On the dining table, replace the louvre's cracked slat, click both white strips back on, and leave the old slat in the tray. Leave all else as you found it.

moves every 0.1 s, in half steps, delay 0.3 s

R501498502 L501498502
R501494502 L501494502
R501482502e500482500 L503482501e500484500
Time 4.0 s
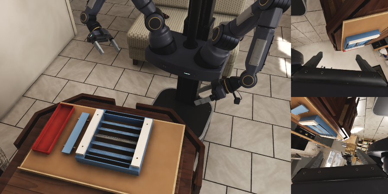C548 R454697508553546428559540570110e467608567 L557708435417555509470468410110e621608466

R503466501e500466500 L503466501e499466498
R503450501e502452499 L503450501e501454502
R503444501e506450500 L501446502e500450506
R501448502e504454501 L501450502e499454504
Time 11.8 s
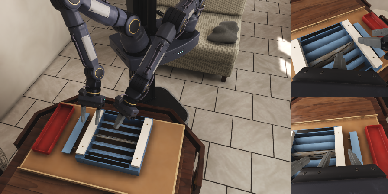C548 R434722412485579441403500525056e427602469 L463726408452577457433500575000e531638486

R501496504
L503496503
R501496504
L501496504
hold
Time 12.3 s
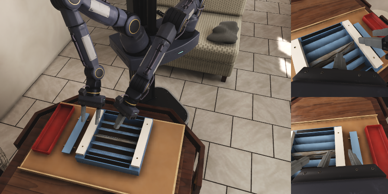C548 R434722413485579441403500525056e427602469 L463726408452576457433500574000e531639486

hold
R497512492 L501508502
R497528484 L501520502
R495538479 L500532500
R495538480498502501500 L500532500
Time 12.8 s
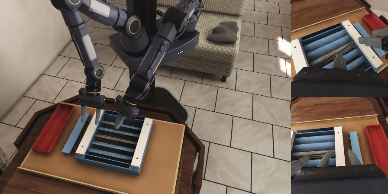C548 R434722413485579441403500525056e428602469 L464726408452576457433500574000e531638486

R496534489 L501530502499498498500
R499528498500500500460 L501520502
R501514502500500500460 L499516504500500500500
R501504502500500500460 L501514502
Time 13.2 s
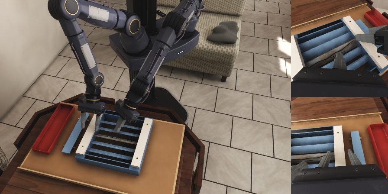C548 R433730408484579441403500526056e425609464 L464732407452577457433500574000e531643485

R501500502500500500460 L501514504
R501500502500500500464
hold
hold
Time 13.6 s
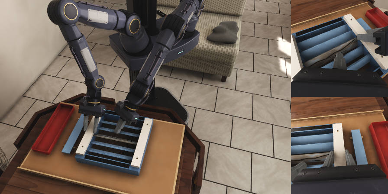C548 R433733408484579441403500526035e424613462 L463734407452576456433500574000e530646485

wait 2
R501494502
R501488502
R501482502
R501476502
R501476504
R501476502
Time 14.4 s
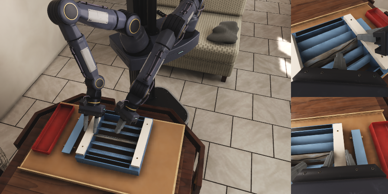C548 R433733408484579441403500526035e424613462 L463734407452576456433500574000e531646485

R501470502
R501468502
R501478502
hold
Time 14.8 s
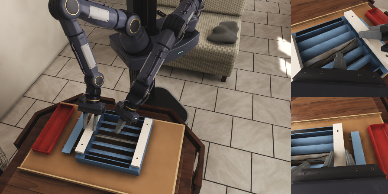C548 R433728408484579441403500526035e426608464 L463734407452576456433500574000e531646485

hold
hold
R503478501 L506492504
R510462499 L515470501501500497540e498470505
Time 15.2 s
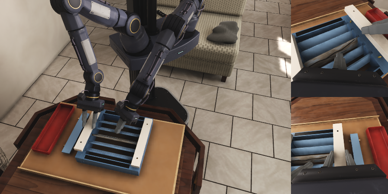C548 R433724408484579441403500526035e428604466 L463734407452576456433500574000e531646485

R538460493 L543442496500494500540e518438504
R568474487 L570428493500488500540
R596488478 L603438486500480500540
R610498470e549510445 L625458482498474501540
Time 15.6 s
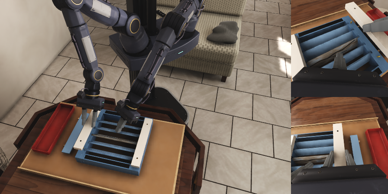C548 R433721407484579441403500526035e430601467 L465733407453577457433500574000e531643485

R620504469e551520440 L638468482498470501528
R623502470 L640468483498470501500
R617502472 L635470485500472500500
R617502472 L636470483500470500500
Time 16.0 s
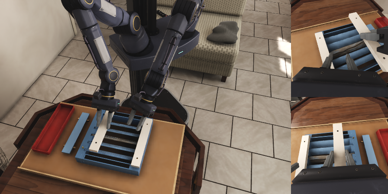C548 R451718403484579441403500526035e440599461 L483721404458576451424500565042e541627486

R617504472 L634470483498470501500
R617502472e565530456 L635470485498470501500
R621502471e566534458 L640468483497470499500
R619504470e569538461 L636470485499472498500
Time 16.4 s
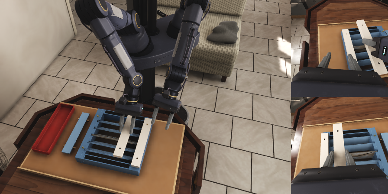C548 R479719396484579441403500526035e453603449 L516714400471576441410500545055e553617487

R609516473 L628472485500472500500
R598532477 L621474488498474501500
R565556486 L594478491498478501500
R532574493 L564484495500486500500
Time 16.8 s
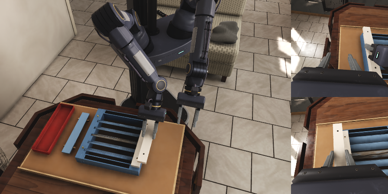C548 R503720389484579441403500526035e467610441 L544708396484575436403501525055e563611490

R508580499 L531490498500492500500
R503572501 L511494501
R499556504e507552483
R499536504500500500521
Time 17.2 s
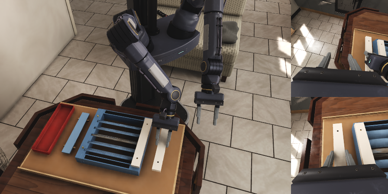C548 R515733386484579441403500526035e479622434 L561704394492575434401500512055e569608492

R501514502
R501504502
hold
hold
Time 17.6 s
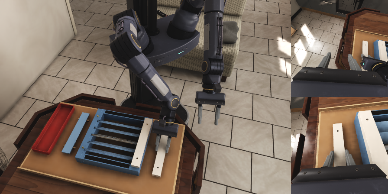C548 R515744386484579441403500526035e481632430 L561704394492575434401500511055e569608492

R501498502
hold
hold
hold
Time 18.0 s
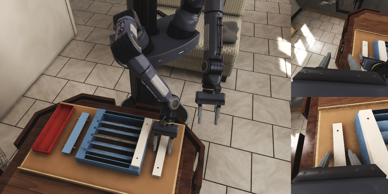C548 R515744386484579441403500526056e481633430 L561704394492575434401500511055e569608492

R501474502
R501446502
R501410502
R499392503499502496500
R489402504501506478500e441424537
R476430504503512459462e411444535
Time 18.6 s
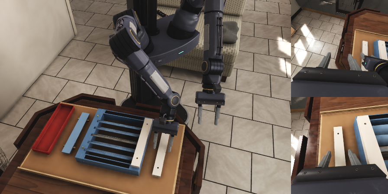C548 R515739386484579441403500526056e481628431 L561704394492575434401500511055e569608492

R465470502505518446500
R463496502506518439500
R461512505514518436500
R460512505519518438500
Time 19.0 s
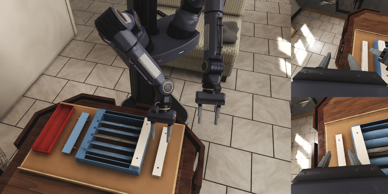C548 R512720386496581442407518532056e469613439 L561704394492575434401500511055e569608492

R464510506522514452500
R471508508520510466500
R477506508519508475500
R477508506519508476500
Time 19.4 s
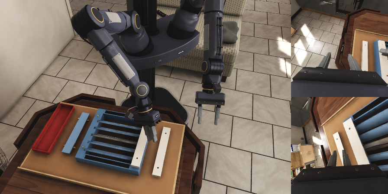C548 R503722387525583450427550547018e449613444 L561704394492575434401500511055e569608492

R475504502522508478500e600462491
R474504505525508481500e589480488
R472506510528508484500
R468508511533510484500
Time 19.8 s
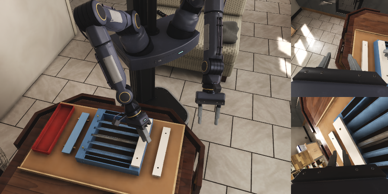C548 R498724387538583460441555558018e451609446 L561704394492575434401500511055e569608492

R460512512544514487500
R450514513556518491500 L497500503
R448514516561520500500 L476506504500502500500
R448512516561522506500 L447514506500504500500
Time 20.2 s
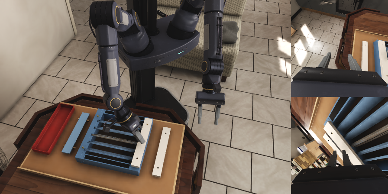C548 R492725388546585475452548574018e465607444 L561704394492575434401500511055e569608492

R450512515560524513500 L411522505500506500500
R450512515560526520500 L384528506498506501500
R454510514555526525500 L367532508498508501500
R456508513553528530500 L362534510500508500500
